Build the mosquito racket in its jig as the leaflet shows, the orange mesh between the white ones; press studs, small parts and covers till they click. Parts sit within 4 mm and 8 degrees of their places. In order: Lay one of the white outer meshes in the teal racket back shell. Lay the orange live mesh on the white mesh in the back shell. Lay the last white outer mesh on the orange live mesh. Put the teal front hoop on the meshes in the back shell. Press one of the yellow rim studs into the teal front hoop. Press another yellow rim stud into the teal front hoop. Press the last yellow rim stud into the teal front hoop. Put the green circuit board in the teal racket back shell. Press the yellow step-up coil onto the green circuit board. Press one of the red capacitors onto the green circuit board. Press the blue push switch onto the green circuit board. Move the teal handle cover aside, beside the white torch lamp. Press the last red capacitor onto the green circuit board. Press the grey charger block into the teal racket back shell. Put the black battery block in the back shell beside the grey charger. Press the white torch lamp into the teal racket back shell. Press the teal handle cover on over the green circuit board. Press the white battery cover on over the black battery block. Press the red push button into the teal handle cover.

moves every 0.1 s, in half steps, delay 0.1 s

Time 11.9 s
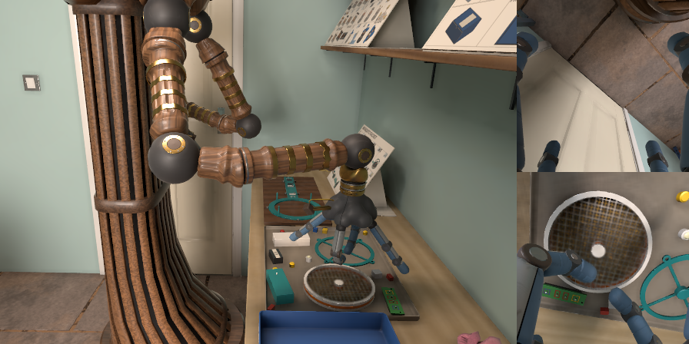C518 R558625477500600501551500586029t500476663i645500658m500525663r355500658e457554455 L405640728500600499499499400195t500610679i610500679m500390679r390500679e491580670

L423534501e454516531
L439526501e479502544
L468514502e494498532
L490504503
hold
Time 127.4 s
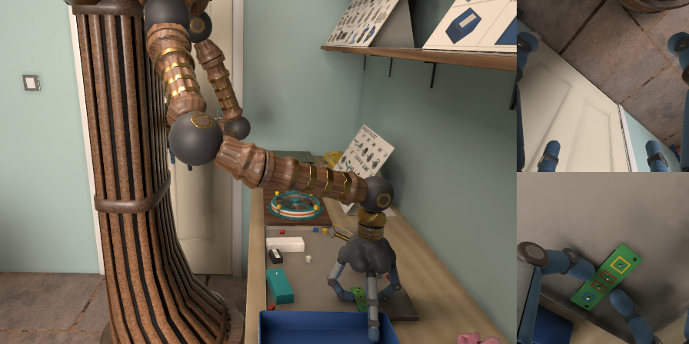C518 R567645461500600500600500492034t500473663i646500658m500527663r354500657e469542449 L390647728500600500499500400195t500610679i610500679m500390679r390500679e480584678

Rt500505500m500495500
Rt500505500m500495500
Rt500501499i499500501m500498499r502500502
Ri497500503m501498498r505500504
Ri496500503r505500505
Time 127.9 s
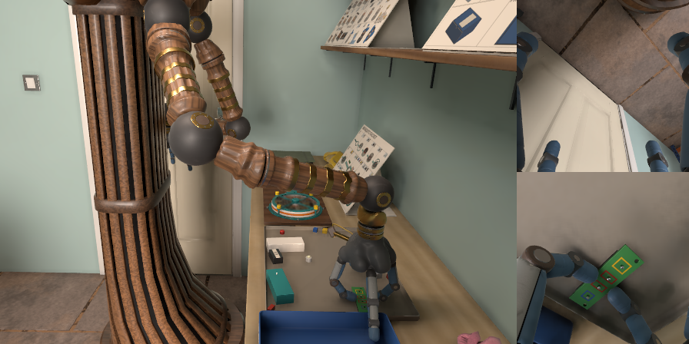C518 R567645461500600500600500492025t500478664i646500658m499523664r354500658e469542449 L390647728500600500499500400195t500610679i610500679m500390679r390500679e480584678

Ri496500503
R498494502i497500502r505500504
R498488502i495500504r503500502
R498484502
R498480502i496500503m500498499r502500502
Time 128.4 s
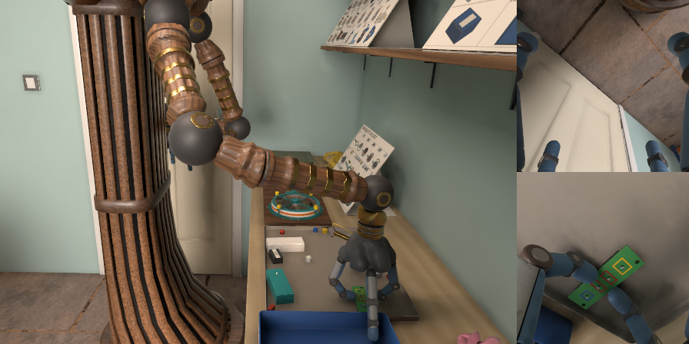C518 R567644461500600500600500492025t500478663i640500662m500523663r362500664e469541448 L390647728500600500499500400195t500610679i610500679m500390679r390500679e480584678

R500474502
R500470502
R498480502t500502499r498500498
hold
hold
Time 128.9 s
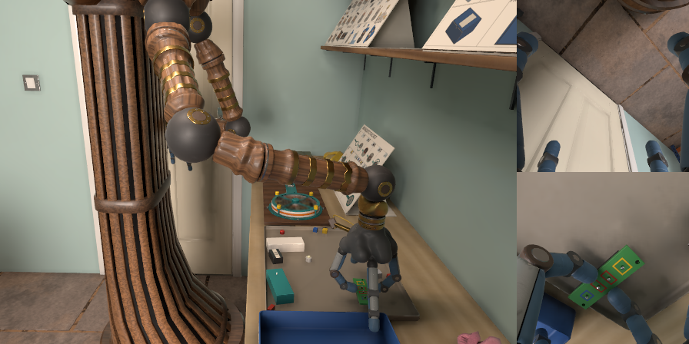C518 R567639461500600500600500492025t500478663i636500666m500523663r363500665e468540447 L390647728500600500499500400195t500610679i610500679m500390679r390500679e480584678

hold
hold
R498468504e499482490
R497438508e496470481
R494426532e496474483
